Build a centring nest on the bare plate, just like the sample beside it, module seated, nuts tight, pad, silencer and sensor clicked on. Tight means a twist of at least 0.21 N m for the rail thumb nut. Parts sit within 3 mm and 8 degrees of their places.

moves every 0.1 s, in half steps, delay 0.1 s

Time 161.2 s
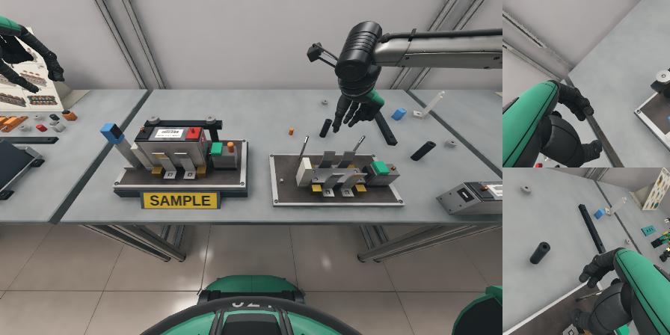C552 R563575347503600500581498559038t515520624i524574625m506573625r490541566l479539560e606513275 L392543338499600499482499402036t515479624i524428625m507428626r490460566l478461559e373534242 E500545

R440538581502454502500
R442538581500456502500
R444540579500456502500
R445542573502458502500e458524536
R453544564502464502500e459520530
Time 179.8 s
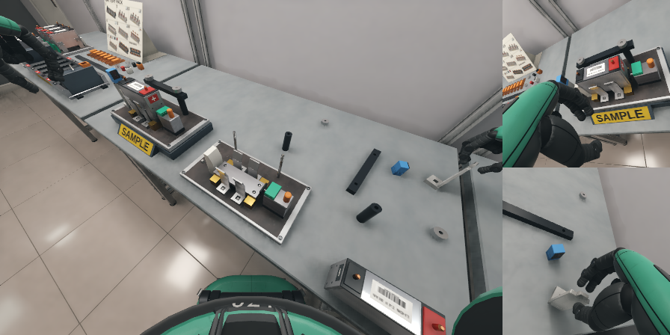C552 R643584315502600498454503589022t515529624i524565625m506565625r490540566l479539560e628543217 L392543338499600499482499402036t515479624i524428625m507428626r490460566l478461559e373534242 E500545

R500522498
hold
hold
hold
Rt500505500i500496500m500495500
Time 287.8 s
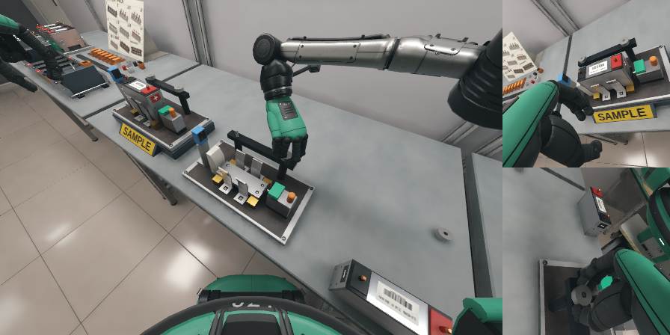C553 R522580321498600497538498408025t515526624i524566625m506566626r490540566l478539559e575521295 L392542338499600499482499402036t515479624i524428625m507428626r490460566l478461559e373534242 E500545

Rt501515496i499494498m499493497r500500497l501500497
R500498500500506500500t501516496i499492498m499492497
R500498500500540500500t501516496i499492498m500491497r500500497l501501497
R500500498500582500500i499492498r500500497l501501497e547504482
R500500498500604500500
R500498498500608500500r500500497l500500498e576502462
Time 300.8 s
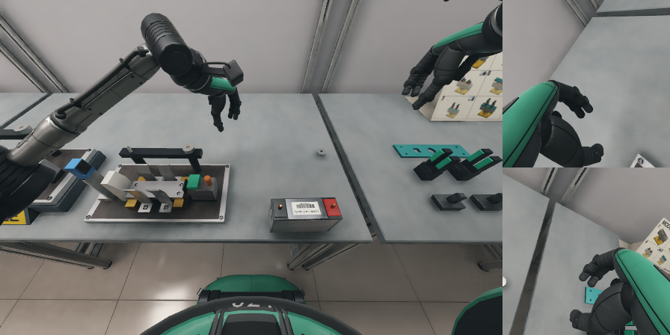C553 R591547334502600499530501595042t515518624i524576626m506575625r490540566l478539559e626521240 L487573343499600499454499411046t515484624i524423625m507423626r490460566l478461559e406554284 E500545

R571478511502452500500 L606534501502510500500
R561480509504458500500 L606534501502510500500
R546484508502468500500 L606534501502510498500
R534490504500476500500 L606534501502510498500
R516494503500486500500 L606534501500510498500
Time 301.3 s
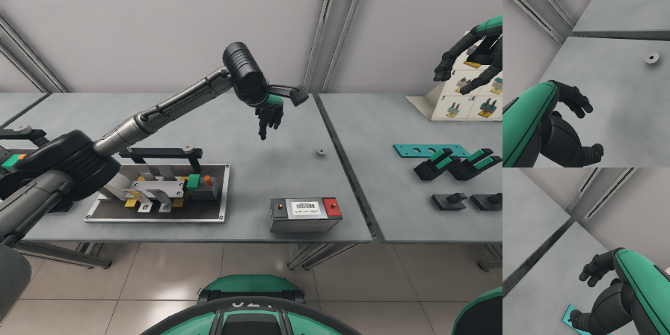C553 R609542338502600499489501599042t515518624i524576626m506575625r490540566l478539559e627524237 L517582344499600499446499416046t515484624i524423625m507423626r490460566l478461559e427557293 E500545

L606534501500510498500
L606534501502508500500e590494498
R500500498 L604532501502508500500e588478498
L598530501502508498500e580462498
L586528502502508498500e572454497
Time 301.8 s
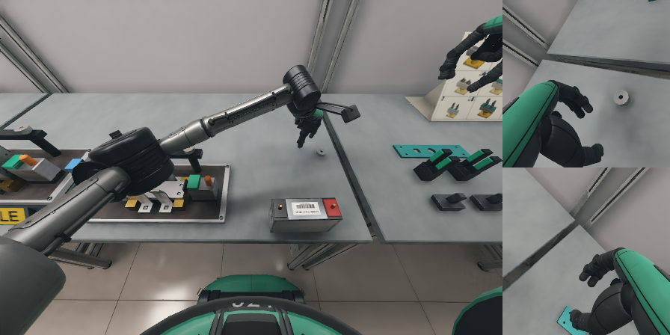C553 R611541338502600499483501599042t515518624i524576626m506575625r490540566l478539559e627524238 L546592346498600499439498421046t515484624i524423625m507423626r490460566l478461559e453556295 E500545

L566520503502506498500e560460493
L546514502502504498500e544474492
L524506501e522488495
L506500502500500498500e506496498
hold
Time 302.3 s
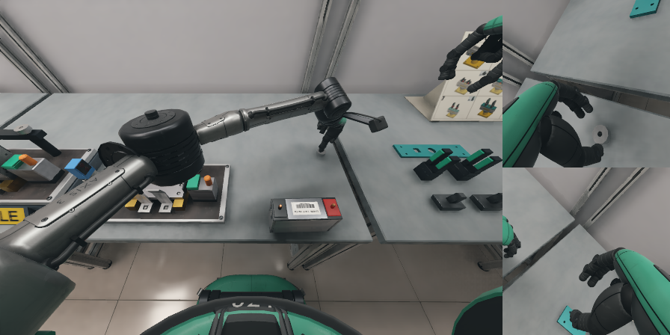C553 R611541338502600499483501599042t515518624i524576626m506575625r490540566l478539559e627524238 L562597346498600500435499424046t515484624i524423625m507423626r490460566l478461559e468547294 E500545

hold
L496518500
L494536498
L494542500
L496536500
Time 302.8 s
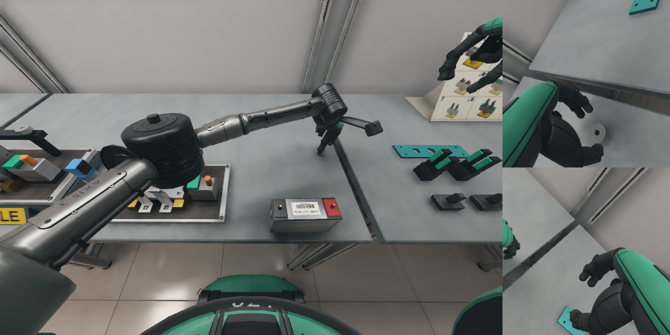C553 R611542338502600499483501599042t515518624i524576626m506575625r490540566l478539559e627524238 L562601346499600500435499424046t515484624i524423625m507423626r490460566l478461559e467549294 E500545

L498520500
L500506498
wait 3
L500500500
Lt500495500i500505500m500506500
L500498498
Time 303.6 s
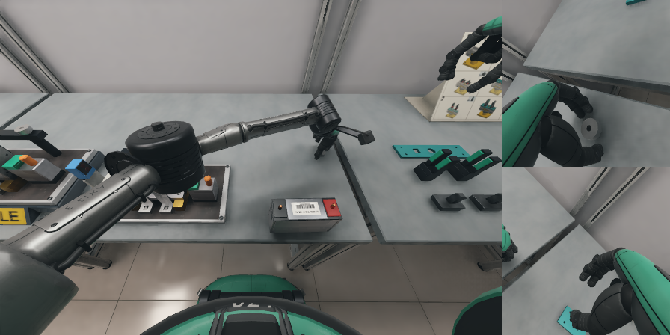C553 R611542338502600499483501599042t515518624i524576626m506575625r490540566l478539559e627524238 L561606346499600500435500424046t515484624i524423625m507423626r490460566l478461559e468552293 E500545

L502498498t500495500i500505500m500506500
Lt500496500i500505500m500506500
Li500505500m500506500
Lt499497500i500505500m500506500
Lt499497500i500505500m500506500
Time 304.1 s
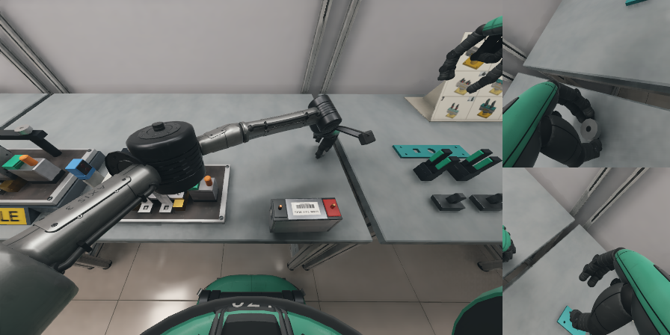C553 R611542338502600499483501599042t515518624i524576626m506575625r490540566l478539559e627524238 L561606346499600500435499424031t516477624i524431625m507432626r490460566l478461559e468552293 E500545

Lt500497500i500505500m500506500
Lt500501500i500505500m500501499
Li500505500
Lt500498500i499500500m500502499
L500500498t501490499i499502499m499506499r500500499
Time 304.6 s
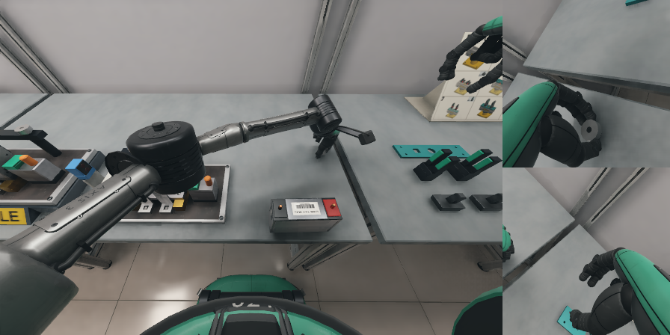C553 R611542338502600499483501599042t515518624i524576626m506575625r490540566l478539559e627524238 L561606346499600500435500424025t515477624i524438626m507436625r490460566l478461559e468552293 E500545

Lt501485497i499504498m499508498r500500497l501500497
Li499505498
Lt501486497i499507498m500508497r500500497
Lr500500497l500500498
L500496500r500500497l500500498
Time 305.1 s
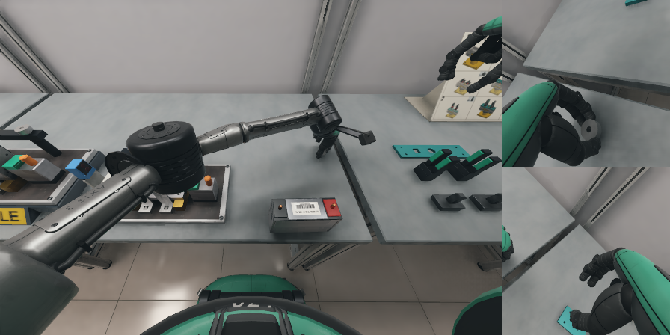C553 R611542338502600499483501599042t515518624i524576626m506575625r490540566l478539559e627524238 L562606346499600500435500424022t515475624i523437625m506438625r490460563l479461557e468552293 E500545

L500480500t501486496r500500497l500499498
L500464500t501485496r500500497l500499498
L500458500m500508497l500499498e494470508
L500462500i499507498r500499498l500499498e494462510
L500476500t500484496m499509496l500499498e496476506
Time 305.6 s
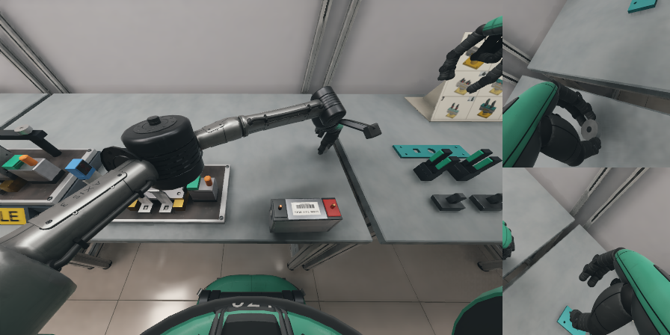C553 R611542338502600499483501599042t515518624i524576626m506575625r490540566l478539559e627524238 L562600346499600500435500424022t515475624i524438625m506438626r490460559l479459553e467548294 E500545

Lt500483496i499508498r500499499e498494500
Lm499510496r499499499
hold
L498496498t501482495r499499499
L488480497500506500500r500499499
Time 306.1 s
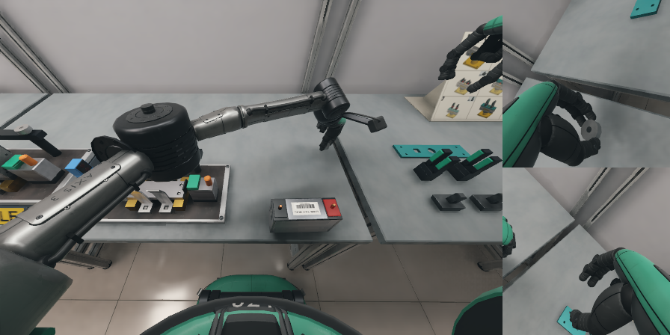C553 R611541338502600499483501599042t515518624i524576626m506575625r490540566l478539559e627524238 L562597346499600500435500424021t514475624i524438625m506439625r490459557l478458551e467545295 E500545

L472464497500512498500
L450460496500522498500e435482521
L432464493500530500500e417480522
L418470492498536500500e409490516
L412476492498538500500e406500509
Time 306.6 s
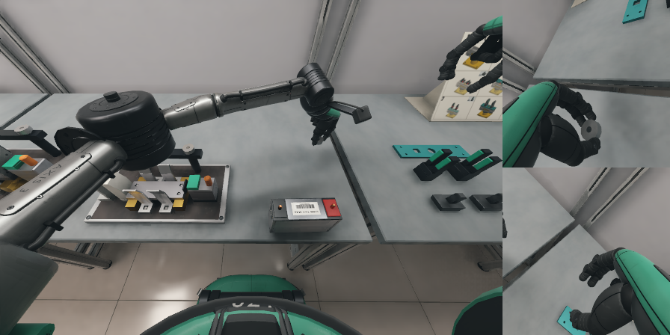C553 R611541338502600499483501599042t515518624i524576626m506575625r490540566l478539559e627524238 L552590345500600501424500435021t514475624i524438625m506439625r490458556l478458551e453542298 E500545

L412478492498540500500
L411480490498540500500
L411480490498540500500
L409482490498540500500
L410482492500540500500
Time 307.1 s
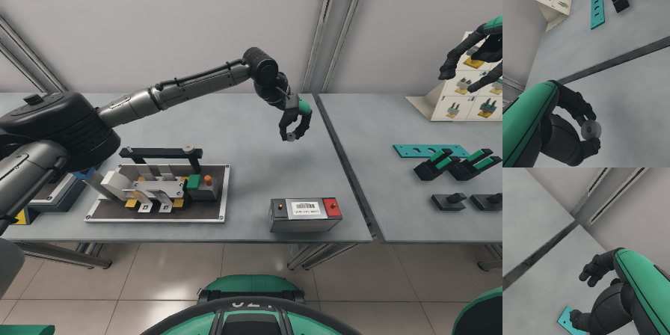C553 R611541338502600499483501599042t515518624i524576626m506575625r490540566l478539559e627524238 L528584341500600500406500466021t514475624i524438625m506439625r490458556l478458551e430543297 E500545

L410482492500540500500e443500485
L412482492498540502500e449496484
L411480490498540502500e455498484
L411482490498540500500e459500482
L412480492498540500500
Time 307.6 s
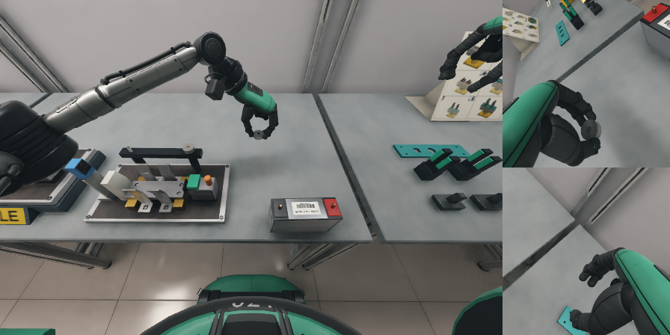C553 R611541338502600499483501599042t515518624i524576626m506575625r490540566l478539559e627524238 L504579338500600500400500502021t514475624i524438625m506439625r490458556l478458551e414544292 E500545

L410482492498540500500
L409484490498540502500
L412482492498540502500
R500498500 L412480492498540500500e473482487
L411480490498538500500e473478487
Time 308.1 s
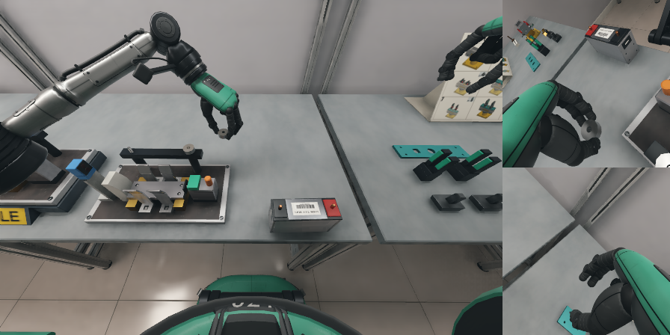C552 R611542338502600499483501599042t515518624i524576626m506575625r490540566l478539559e627524238 L480575335500600500408500538021t514475624i524438625m506439625r490458556l478458551e405544287 E500545

L409480490498538502500e477482489
L410482492500540502500e481488489
L412484492500540500500e484490491
L412480492498540500500e483478489
L412480492498540502500e484464491
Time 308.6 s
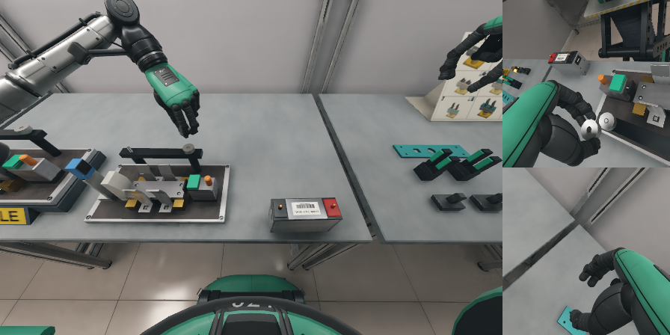C553 R611541338502600499483501599042t515518624i524576626m506575625r490540566l478539559e627524238 L456570331501600500427500569021t514475624i524438625m506439625r490458556l478458551e399539283 E500545

L413480490498538502500e479450485
L415484490500538502500e477430479
L416486492500538502500e483412477
L414492492498538502500e491410478
Re498496498 L420510494498534500500e495438480
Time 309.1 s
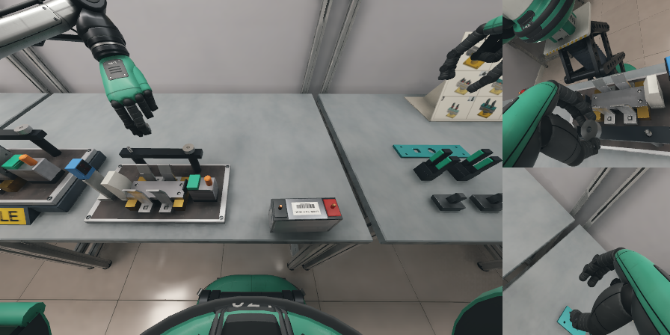C553 R611541338502600499483501599042t515518624i524576626m506575625r490540566l478539559e627524238 L433565328500600500456500590021t514475624i524438625m506439625r490458556l478458551e393524277 E500545

L432530495500530500500e493470482
L456544496500520502500e494498492
L480540499e496508498
L494528500e498510500
Le500502500
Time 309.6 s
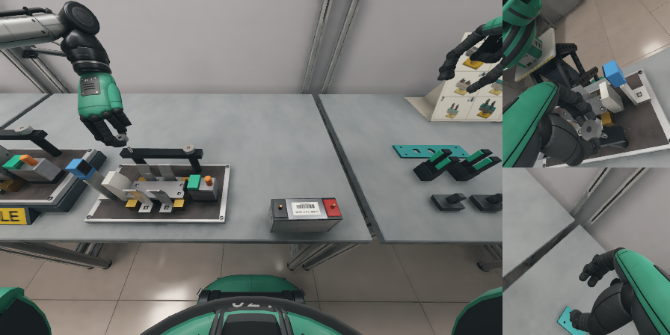C553 R611541338503600499483501599042t515518624i524576626m506575625r490540566l478539559e627524237 L418573326500600499477501597021t514475624i524438625m506439625r490458556l478458551e392517274 E500545

hold
hold
L502502498
L504504498498500498500
L504510500
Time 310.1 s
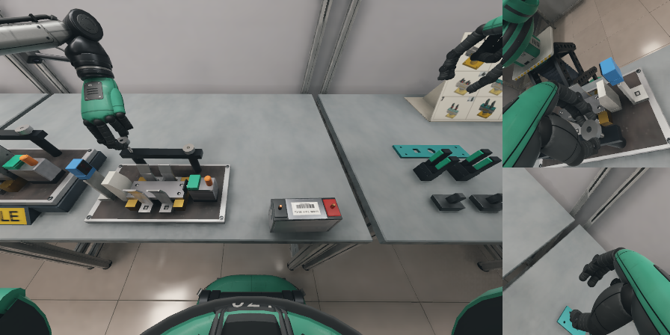C552 R611541338503600499483501599042t515518624i524576626m506575625r490540566l478539559e627524238 L418574326499600499477501597021t514475624i524438625m506439625r490458556l478458551e392517274 E500545

L502514500
L500516500
L500514498
Lt502483496i498508497m500511495r500499500
L498510500
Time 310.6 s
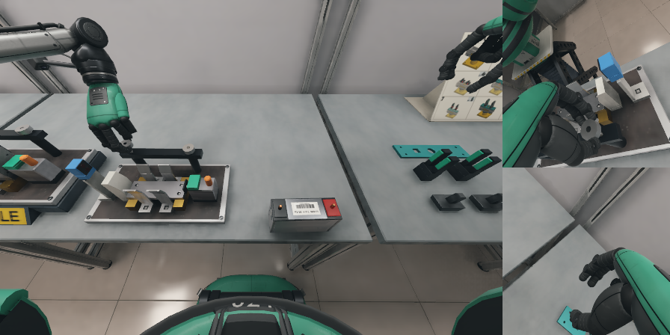C552 R611541338502600500483501599042t515518624i524576626m506575625r490540566l478539559e627524238 L419577326500600498477502597021t514474624i524438625m506439625r490458556l478458551e392519275 E500545

hold
hold
L498496500
L498486500
L498486500
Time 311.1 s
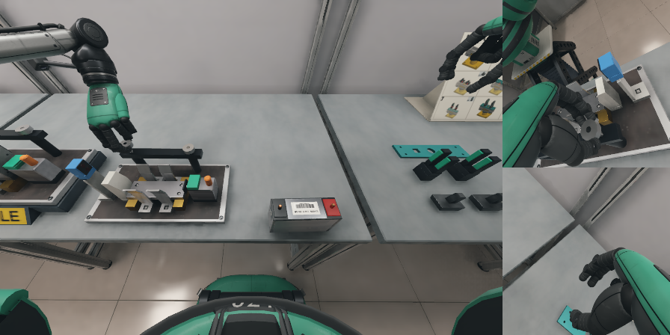C552 R611542338502600499483501599042t515518624i524576626m506575625r490540566l478539559e627524238 L419577326500600498477502597021t515475624i523439625m506439625r490457556l478458551e392519275 E500545

hold
hold
hold
hold
hold
hold
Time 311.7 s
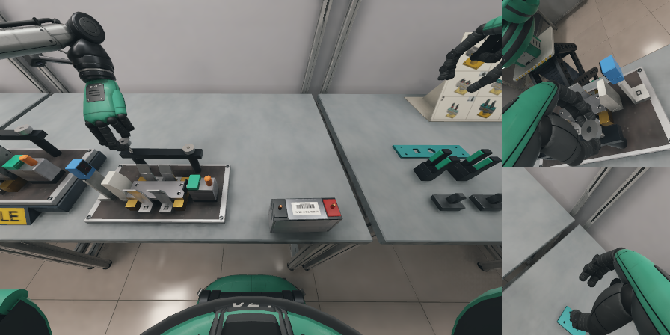C553 R611541338503600499483501599042t515518624i524576626m506575625r490540566l478539559e627524237 L419575326500600498477502597021t515475624i523439625m506440625r490457556l478458551e392518274 E500545

L500498502
hold
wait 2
L502502498t501481495i499507498m500509496
L502504496498500500500
L502508498
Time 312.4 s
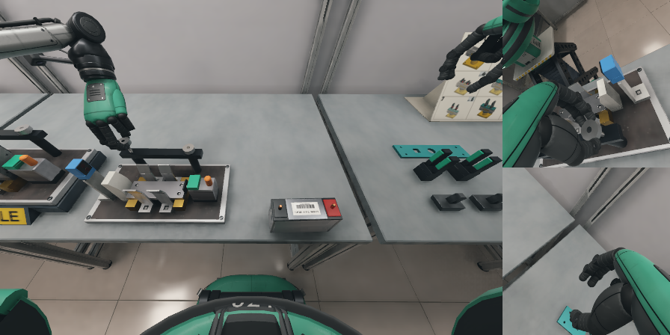C553 R611541338503600499483501599042t515518624i524576626m506575625r490540566l478539559e627524237 L419576326500600498477502597021t515475624i523439625m507440625r490457556l478458551e392518275 E500545

L500512500
L500514500
L500512500
L500512500
L498510500
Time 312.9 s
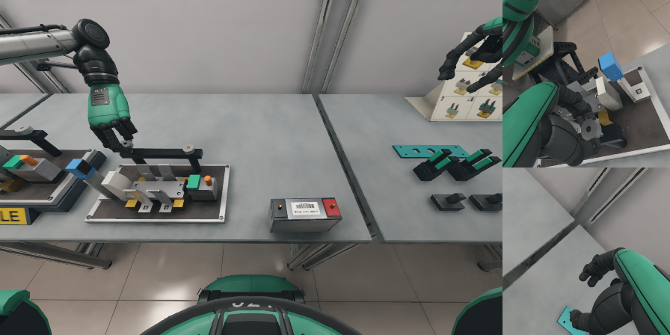C552 R611541339502600500483501599042t515518624i524576626m506575625r490540566l478539559e627524238 L419578326500600497477503597021t515475624i523438625m507439625r490457556l478458551e392519275 E500545

hold
hold
L498496500
L498486500
L498486500
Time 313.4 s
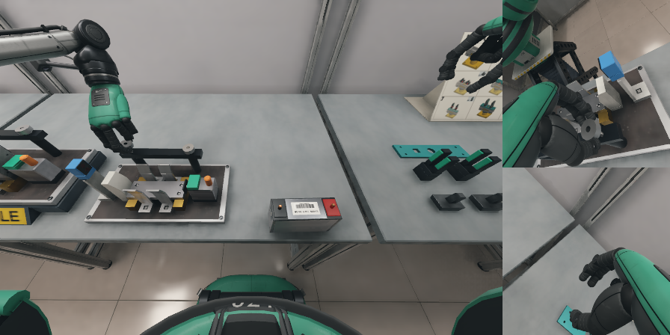C552 R611542338502600499483501599042t515518624i524576626m506575625r490540566l478539559e627524238 L419578326500600498477502597021t514475624i523438625m507439625r490457556l478458551e392519275 E500545

Le500492500
hold
hold
L500502500498502490500
L498504500495502480500
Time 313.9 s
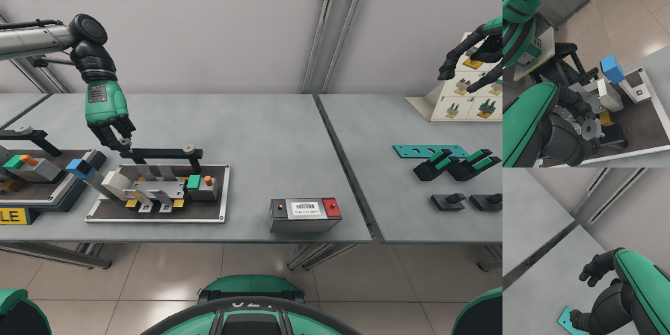C552 R611541338502600499483501599042t515518624i524576626m506575625r490540566l478539559e627524238 L419576326500600497477503597021t514475624i523438625m507439625r490457556l478458551e392518275 E500545

L498508500497500484500
L500512498
L500514498500500500500
L500512500
L500512500
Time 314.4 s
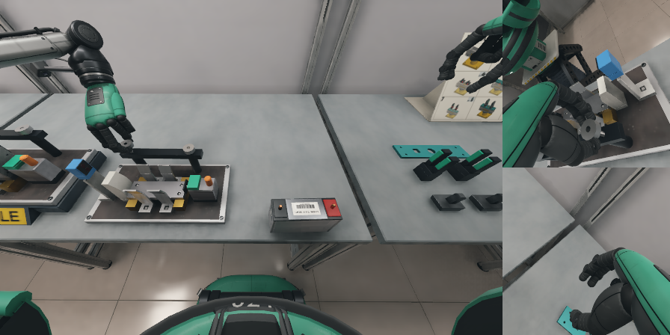C552 R611541338503600499483501599042t515518624i524576626m506575625r490540566l478539559e627524238 L420578326510599496478506597021t514475624i523438625m507439625r490457556l478458551e391521275 E500545

hold
hold
L498510500
L498508500
L498498500
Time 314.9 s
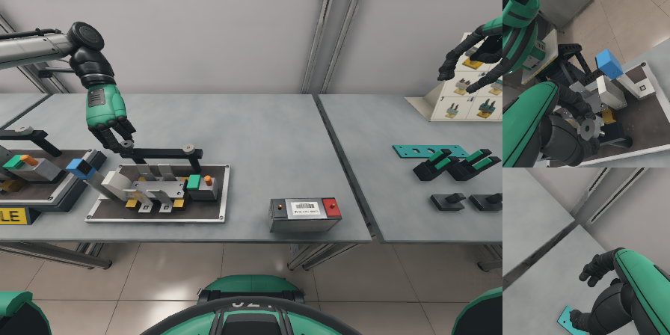C552 R611542339502600499483501599042t515518624i524576626m506575625r490540566l478539559e627524238 L420578326510599496478506597021t514475624i523438625m507439625r490457556l478458551e391521275 E500545

L498488500
L500488500
hold
hold
Lt503482495i500507498m498510496
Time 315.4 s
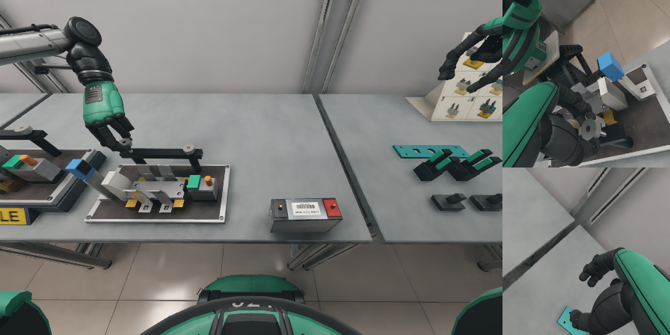C553 R611541338503600499483501599042t515518624i524576626m506575625r490540566l478539559e627524237 L420577326510599496478507597021t514475624i523438625m507440625r490457556l478458551e392520275 E500545

hold
L496500502
L496502502
L498504500m500507497
L500506500
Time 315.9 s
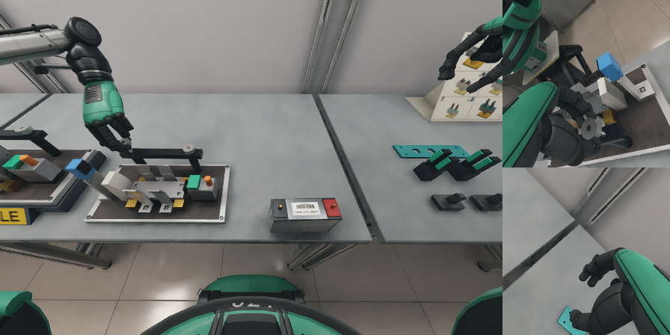C553 R611541338503600499483501599042t515518624i524576626m506575625r490540566l478539559e627524237 L419577326510599496478507597020t515475624i524438625m505441624r490457556l478458551e392520275 E500545

L500506500e502496502
L500506500e502494500
hold
hold
hold
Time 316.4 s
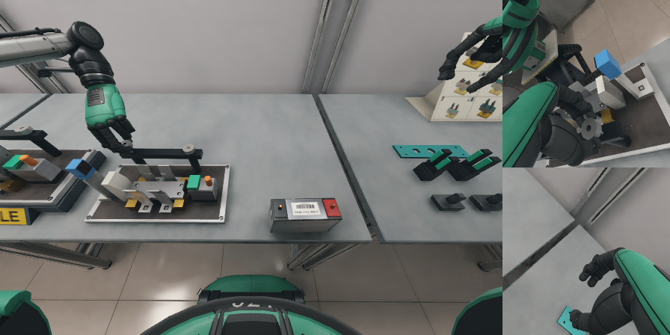C552 R611541338502600499483501599042t515518624i524576626m506575625r490540566l478539559e627524237 L419578326510599496478507597020t515474624i525438625m505441625r490457556l478458551e392520275 E500545

hold
L498504500
L498506500
L500508498
L500508498
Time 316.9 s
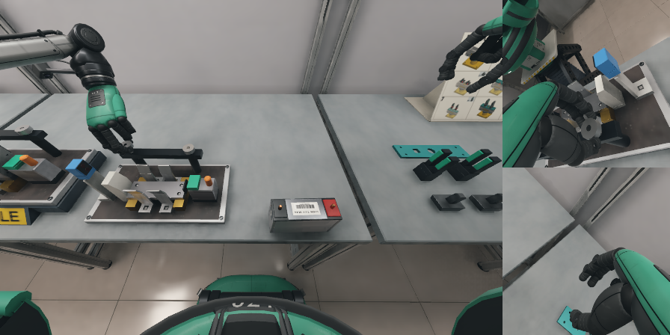C552 R611542338502600499483501599042t515518624i524576626m506575625r490540566l478539559e627524237 L419579326510599495478507597020t515474624i525438625m505441625r490457556l478458551e392520275 E500545

L498506500
L498506500
hold
L498502498t501482495i498508498
hold
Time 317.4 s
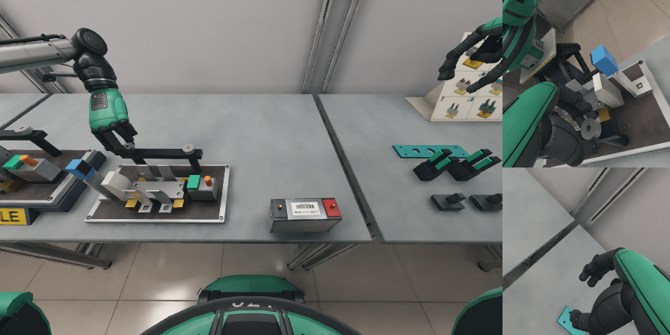C552 R611542338502600499483501599042t515518624i524576626m506575625r490540566l478539559e627524238 L419581326510599496478507597020t515475624i524438625m505441625r490457556l478458551e392521276 E500545

hold
Lt500491498i499504499m500504499
Lt501500500i501500500m500501500
L498502500500500502500t500501500i500499500m500499500
L500502500502500504500t500501500i500498500m500498500
L500502500504500508500t500501500i500498500m500498500
L500500502504500510500t500502500i500497500m500497500
L500498502504500510500t501506500i500492500m500489500r500501502l500501501
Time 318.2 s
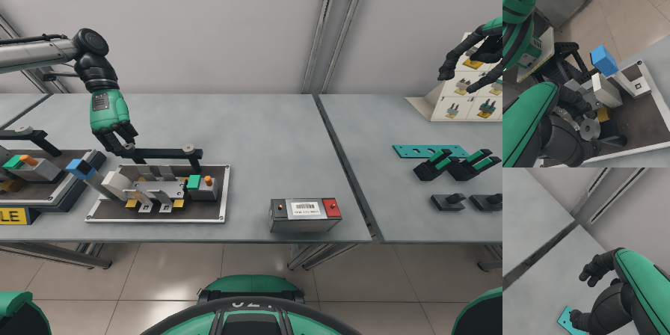C552 R611542338502600499483501599042t515518624i524576626m506575625r490540566l478539559e627524237 L419581326506600497478505597025t515477624i524436626m505438625r490457556l478458551e392521275 E500545

L500498502504500508500t500504500m501488500r500502506l501502505
Lt500501500m501491500r500501505l500501504
L500498500500500502500t500498500m501498500r500501503l500501503
Lr500500502l500500502
Lr500500502
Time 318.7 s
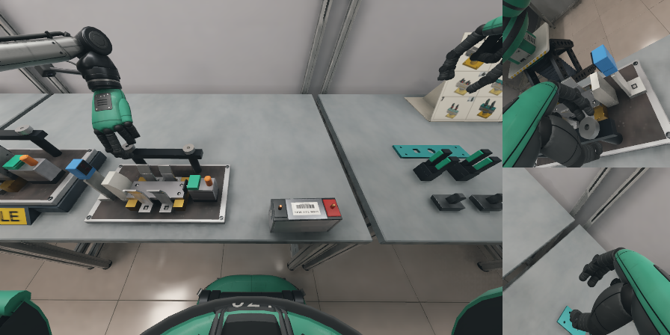C552 R611541338503600499483501599042t515518624i524576626m506575625r490540566l478539559e627524238 L419581327501600499477501597038t515480624i524428626m506426625r490459561l478460555e392520275 E500545

Lt500499500r500500502l501500502
L498500498500498500500r500500502
L498500498500494500500r500500502l500500502
L500498498500492500500
L500498500500490500500r500501501
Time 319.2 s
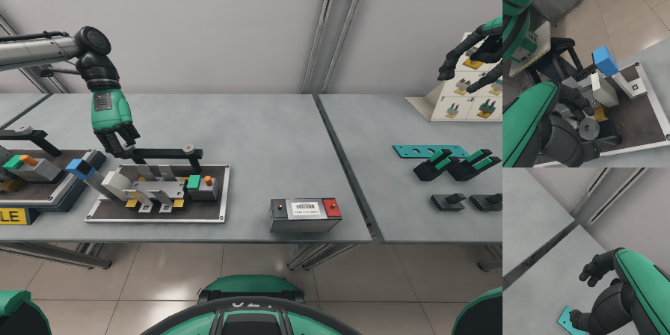C552 R611542338503600499483501599042t515518624i524576626m506575625r490540566l478539559e627524238 L419581327500600499475501597036t515479624i524428626m506427625r490459565l478460559e392520275 E500545

L500500500500484500500r500501501l501501501
L500500500500472500500
L500500500500444500500e477502475
L498500498500416500500
L498498498500402498500e449508442
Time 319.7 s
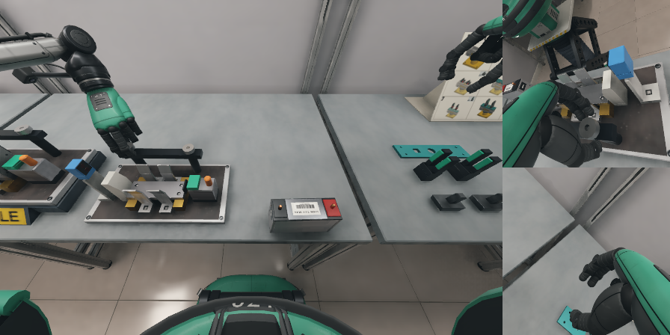C553 R611541338502600499483501599042t515518624i524576626m506575625r490540566l478539559e627524237 L419581326500600499444501583036t515479624i524428626m506427625r490460566l479461560e389520272 E500545

L498496498502398498500
L500498498500398498500
L500498498500398498500
L500498500502398500500
L502498500502396500500
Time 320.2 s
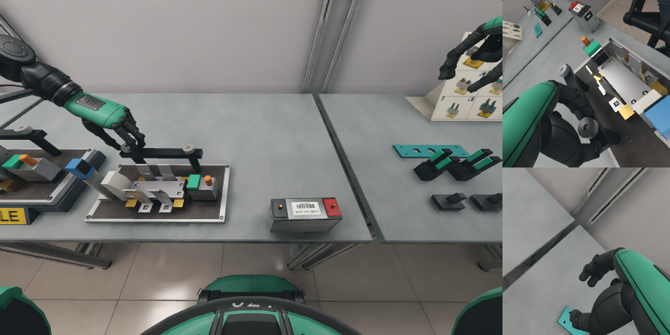C553 R611541338502600499483501599042t515518624i524576626m506575625r490540566l478539559e627524237 L418581326500600499400500502036t515479624i524428626m506427625r490460566l479461560e377525253 E500545

L502498498502396498500
L500498498502398498500
L502498498502402498500
L502498500500402500500
L502498500500402500500e501516474
